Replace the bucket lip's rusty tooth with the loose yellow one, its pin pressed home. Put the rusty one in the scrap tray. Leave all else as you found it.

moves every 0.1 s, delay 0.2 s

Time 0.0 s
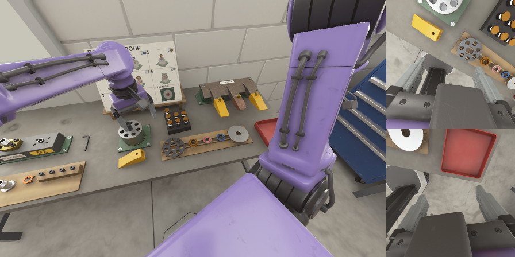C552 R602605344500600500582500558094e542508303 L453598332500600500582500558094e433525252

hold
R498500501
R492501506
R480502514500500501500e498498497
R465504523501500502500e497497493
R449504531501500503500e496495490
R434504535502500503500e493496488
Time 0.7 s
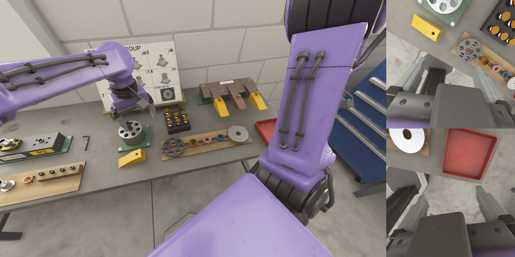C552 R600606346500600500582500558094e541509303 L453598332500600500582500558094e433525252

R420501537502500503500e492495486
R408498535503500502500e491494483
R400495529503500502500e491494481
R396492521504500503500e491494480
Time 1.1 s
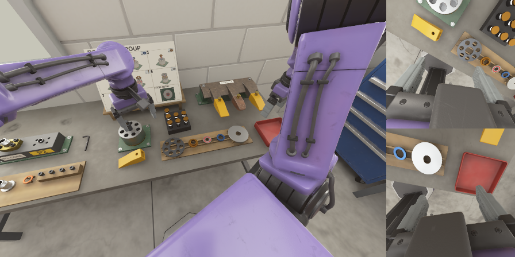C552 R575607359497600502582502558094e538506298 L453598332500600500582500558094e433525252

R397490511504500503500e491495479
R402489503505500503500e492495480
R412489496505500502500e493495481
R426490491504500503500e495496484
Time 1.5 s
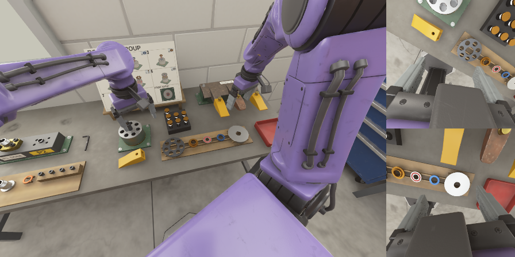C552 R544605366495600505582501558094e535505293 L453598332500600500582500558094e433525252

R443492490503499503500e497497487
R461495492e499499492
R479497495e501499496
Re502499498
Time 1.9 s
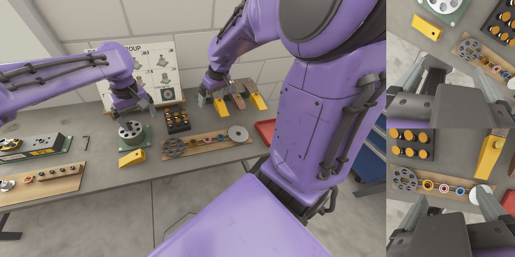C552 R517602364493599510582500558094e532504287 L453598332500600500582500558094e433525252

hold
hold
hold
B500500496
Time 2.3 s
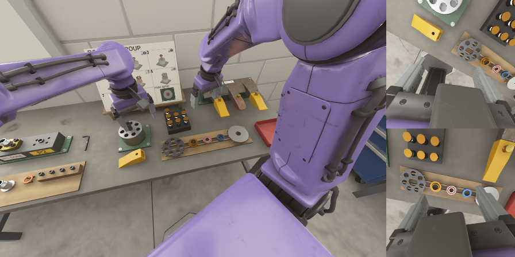C552 R511601362492599511581500558094e532504286 L453598332500600500582500558094e433525252

B500500489
B500500480
B500500471
B500500464
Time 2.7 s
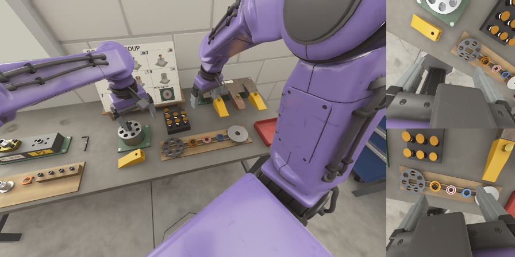C552 R511601362492599511581500558094e532504286 L453598332500600500582500558094e433525252

R501500500 L501500500 B500500456
R501500500 L501500500 B500500450
R501500500500501500500 B500500443
B500500437
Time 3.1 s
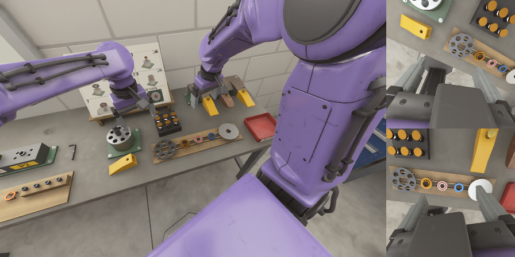C552 R511601362492599511581500558094e533504285 L453598332500600500582500558094e433525253

B500500431
R501500500 L501500500 B500500425
B500500421
L501499500 B500500417
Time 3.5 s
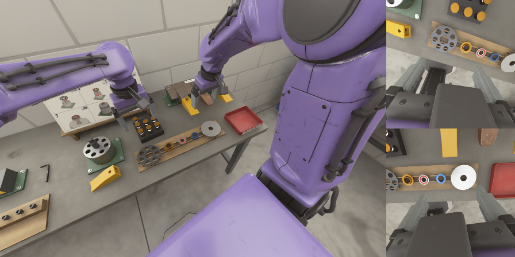C552 R512601362492599511582500558094e532504286 L453598332500600500582500558094e433525252

R501499499 L501499500 B500500414
B500500411
B500500410
B500500409
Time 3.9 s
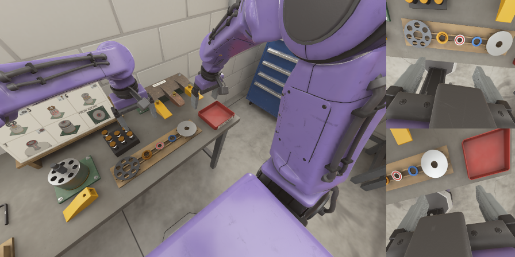C552 R512601362492599511582500558094e534504285 L453598332500600500582500558094e434525254

R500500500 B500500408
B500500408
B500500409
B500500412
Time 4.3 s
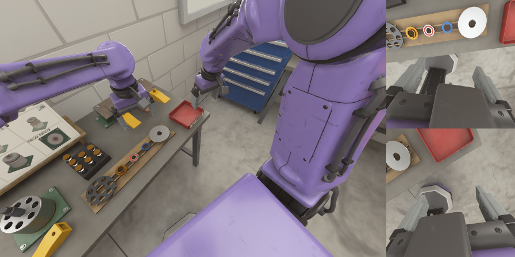C552 R512601362492599511582500558094e534504285 L453598332500600500582500558094e434525255

B500500414
B500500418
B500500421
B500500426
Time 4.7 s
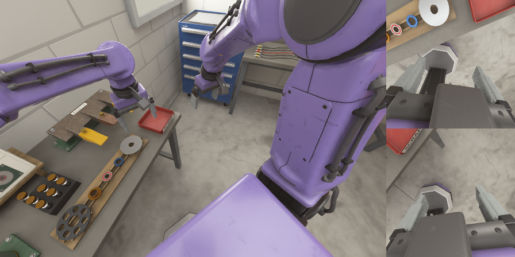C552 R512601362492599511582500558094e534504285 L453598332500600500582500558094e434525254

B500500431
B500500438
L499500499 B500500444
B500500451
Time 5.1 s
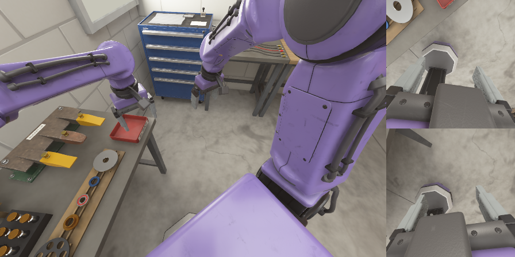C552 R512601362492599511582501558094e533504285 L453598332500600500582500558094e434525254

B500500457
R499500500 B500500465
R498500500 B500500473
B500500481
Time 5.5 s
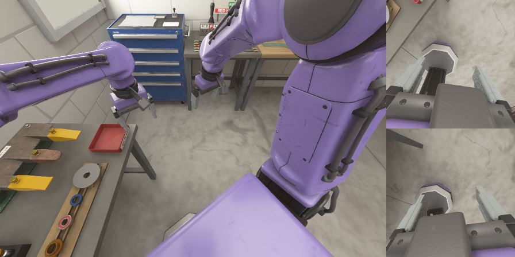C552 R512601362492599511582500558094e533504285 L453598332500600500582500558094e433525253

L499500499 B500500489
R498499499 L498500499 B503500496
B512500500
R499500500 B527500501
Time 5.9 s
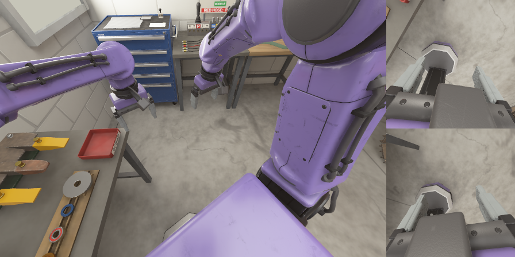C552 R511601362492599511582500558094e532504286 L453598332500600500582500558094e433525252

B542500501
B554500501
B562500501
B565500501
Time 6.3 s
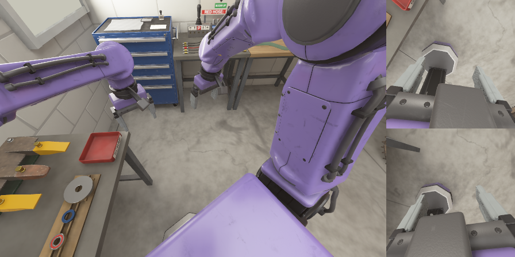C552 R511600363491599512582500558094e531504287 L452597332500600501582500558094e432525254

B562500500
B555500500
R501499498501499500500 B545500500
B532500501
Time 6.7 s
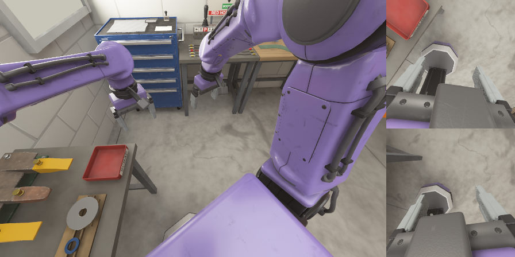C552 R511601362492599511582500558094e531504287 L453598332500600500582500558094e432525254

B516500501
B504500505
B499500516
B499500531
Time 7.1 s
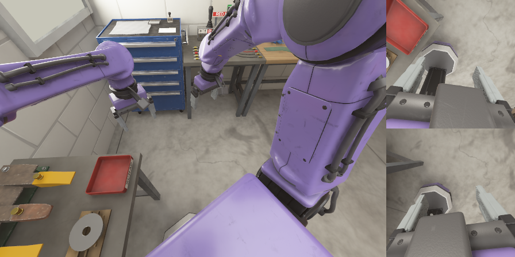C552 R512601362492599511581500558094e533504284 L453598331500600500582500558094e434525250

R498500500 L498500500 B500500546
R495501502 B500500558
L496501500 B500500568
B500500575
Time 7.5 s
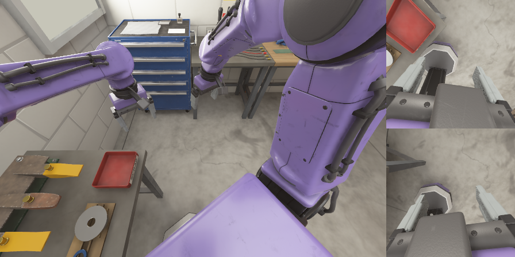C552 R511601362491599512581500558094e531504286 L452598332500600500582500558094e432525252

R500498498 B500500580
B500500582
B500500582
B500500578
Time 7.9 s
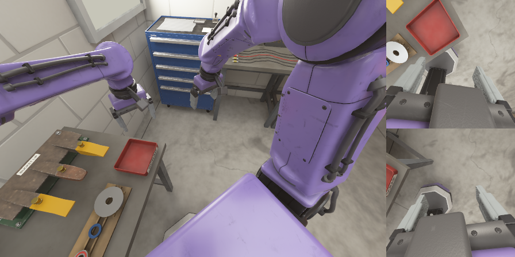C552 R511601363492599512581500558094e530504286 L452598331500600500582500558094e431525250

B500500572
B500500563
B500500552
R502500500 B500500538
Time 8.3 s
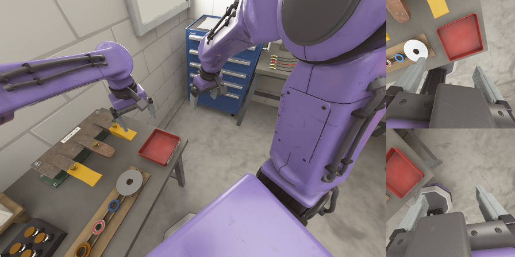C552 R511601362492599511581500558094e532504285 L452598331500600500582500558094e433525252

L501500501 B500500524
L502500501
R502500500 L503500501
hold
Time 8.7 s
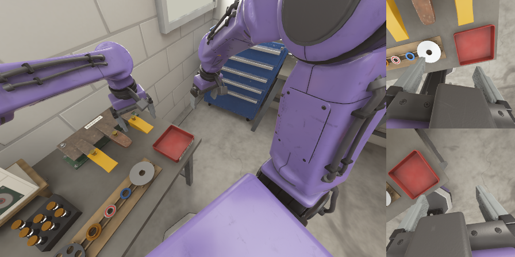C552 R511601363492599512581500558094e532504286 L452598332500600500582500558094e433525252

hold
hold
hold
R490500498500498500460 L494501495500499500474
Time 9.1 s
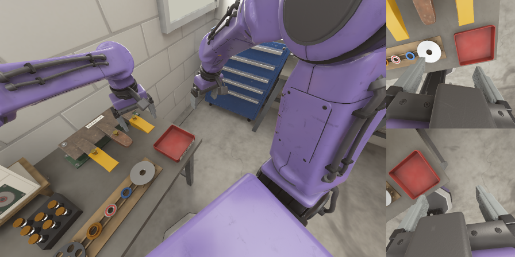C552 R511601362492599512581500558094e532504286 L453598332500600500582500558094e433525252

R479500496500496500460 L487503489499499499500
R461500492500492500465 L473505479499497499500
R445500489501489500500 L462508471498496498500
R434501486501486501500 L454509465497495498500
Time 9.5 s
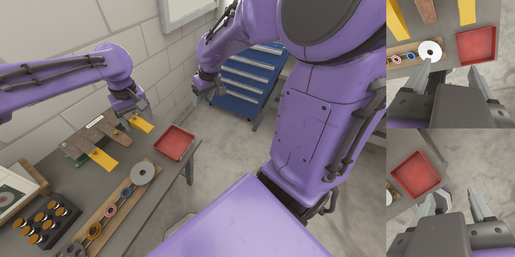C552 R507601362491599511580500561045e529504285 L450599329500600500581500559068e429523249

R431500486501485501500 L452511462497495498500e466492472
R431501486500485501500 L451510462497495498500
R432501487500485501500 L452511462497495498500
R431501486500486501500e481511512 L452510463497495498500
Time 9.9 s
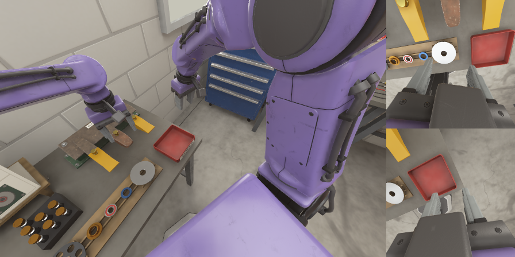C552 R488601358490599511570499571045e525506286 L437601319503600497578500562068e422520242

R431501486500486501500e484512517 L452511462497495498500
R431500486500486501500e484514520 L452510463497495498500
R432500487500485502500e482517521 L452510463497495498500
R432500487501485502500e478521521 L452510463497495498500
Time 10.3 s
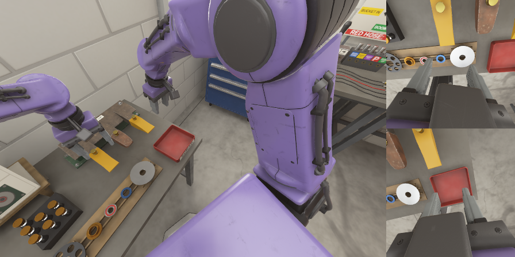C552 R464601353488599509557499582045e517510289 L420605306506600495574499567068e411519231

R432502487501486502500e476525522 L455510465497495498500
R433508487501487501500e473531523 L463508471497496498500
R435517488500488501500e470538525 L474506480
R442530490500490501500e470543524 L486503490
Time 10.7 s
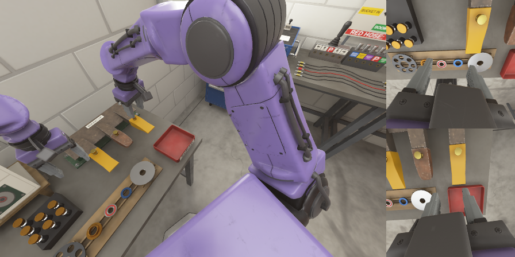C552 R437602347485599507539500592045e507520298 L402609292510599492569499572068e401521219

R451539491500493501500e473546523
R465539494e480540518 L500500500
R478531496e487530512
R490518499501499501500e493515505
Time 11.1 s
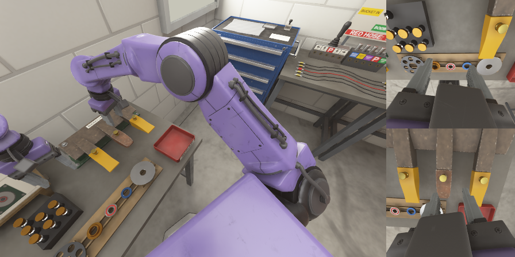C552 R419610344485599505529500596045e499531305 L397611288511599491568499573068e399522217

hold
hold
hold
hold
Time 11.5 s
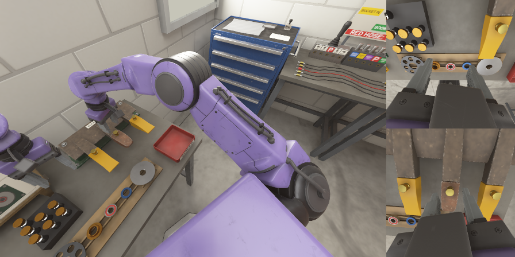C552 R413618343484599505528500596045e495539307 L397611288510599491568500573068e399521217

R500506500
R500512498499500501500
R501522497
R501527498
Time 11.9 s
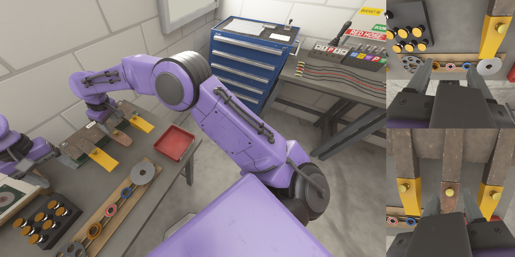C552 R413619343484599505528500596045e495540308 L397611288510599491568500573068e399521217

R501526499e498511506
R500520500e499510507
R500512500e501507506
hold
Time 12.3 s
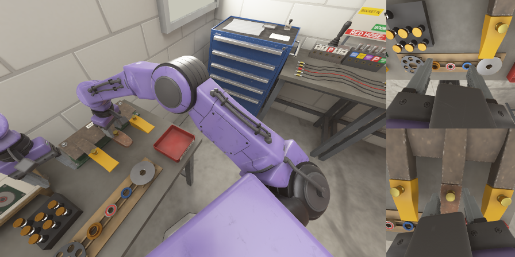C552 R413628342483598504528501596045e495543309 L397611288510599491568500573068e399521217

hold
R500499500500501500460
R500499500500501500460
R500500500500500500460
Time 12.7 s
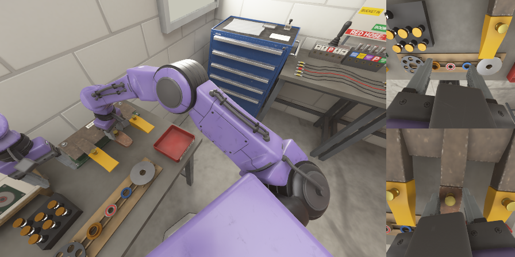C552 R413630342483598504528501596045e495544310 L397610288510599491568500573068e399521217

R500500500500500500482
hold
hold
hold
hold
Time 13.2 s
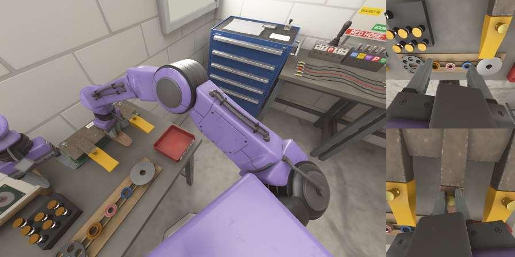C552 R413630342483598504528501596018e494544310 L397610288510599491568500573068e399521217

R500492500
R500483500
R500472500
R501460500
R503444500
R509440502
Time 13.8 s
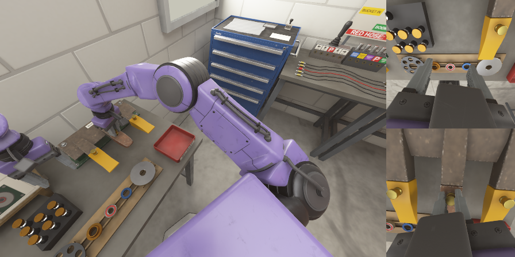C552 R414625341484599504528501596018e496541309 L397611288511599490568500573068e400521216

R526460508500502500500
R544482516500504499500
R559496522500506499500
R566497523500506500500
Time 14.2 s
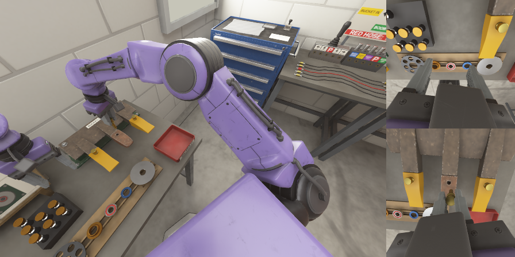C552 R418609344483598505529500596018e500533309 L397610288510599491568500573068e399521217

R568498522500506500500
R567498522500505500500 L501499500
R566499522499506499500e547482507 L503501506501499502500
R566499523499506499500e547486507 L507502514503498504500
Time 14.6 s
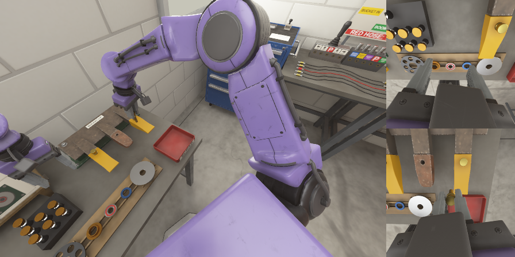C552 R440608351482598507536500593018e515522310 L397610288510599491568500573068e399521217

R566499523499506499500 L516503528506496507500
R567499523500506499500 L523504540509495510500
R567499523500506499500 L528504548511494512500e528493533
R567499523500506499500 L529505552512494514500e534494536
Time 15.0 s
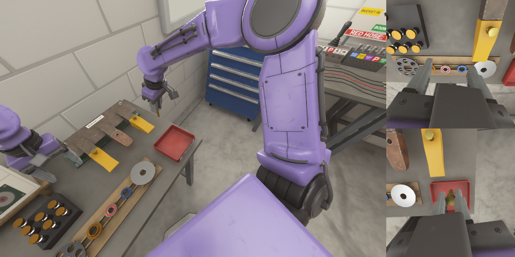C552 R466608360483598507543501590018e536515313 L401611296504600497565500576068e404520222

R567499523500506499500 L529505553512493514500
R567499523500506499500 L529505554512493514500
R567499523500506499500 L529507553511493513500
R567499524500506499500 L527511552510494513500
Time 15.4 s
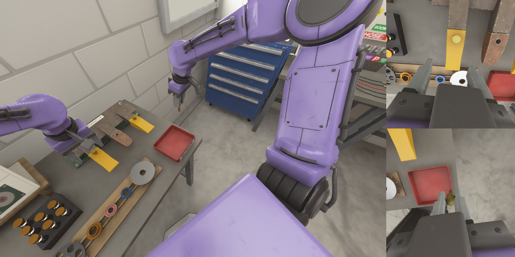C552 R487607367484598508549501587018e548514312 L410613312489599508560500580068e413518232

R567498524500505499500 L522519550507495510500
R564498523500505499500 L515525546506496508500e529528540
R552499519500505499500 L509525535e515528531
R538499514 L504520523503498502500e504522520
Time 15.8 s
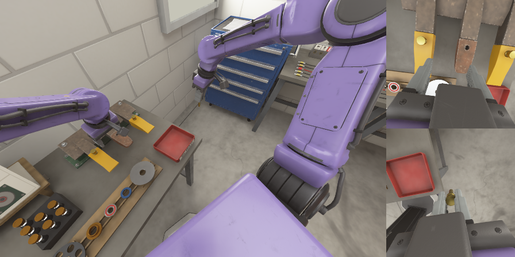C552 R509607375484598509555501584018e561514311 L418618330474595516554501584068e429521247

R521499507 L501511512e499513510
R509498502501501499500 Le497506505
R502499500 L499500501
L499500499500500500500
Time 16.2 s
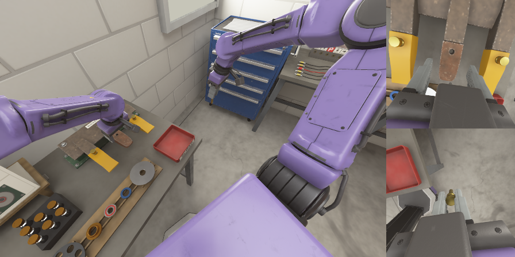C552 R522607380485598509558501582018e570516310 L420624338471594518552500586068e432529255

hold
hold
L498505501
L496512502
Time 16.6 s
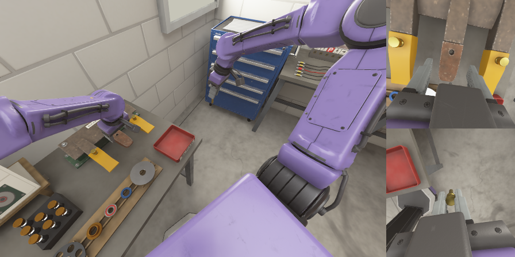C552 R523607380485598510558500581018e570516310 L420625338471594518552500586068e432530256

L494522503
L493528504e490519510
L494527504e489519509
L495521503500500501500e491516507
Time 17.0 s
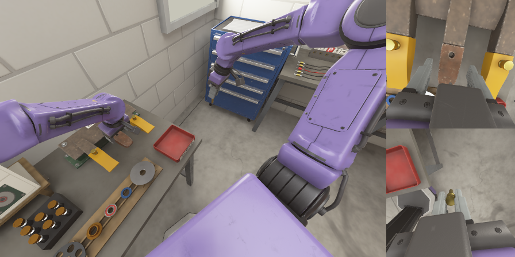C552 R523607380485598510558500581018e570516310 L419629339471594518552500586068e432532257

L497512501e497508504
Le499503502
hold
L500500500500500500460
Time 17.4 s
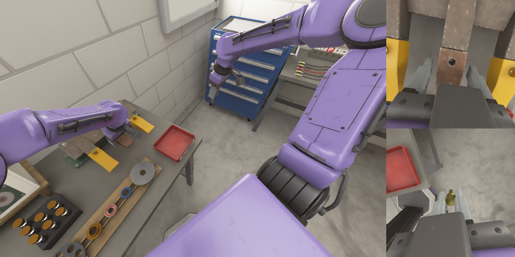C552 R523607380486598510558500581018e570516310 L417636339470594517552500586068e429538260

L500500500500500500460
L500500500500500500460
L500500500500500500490
L500500500500500500490
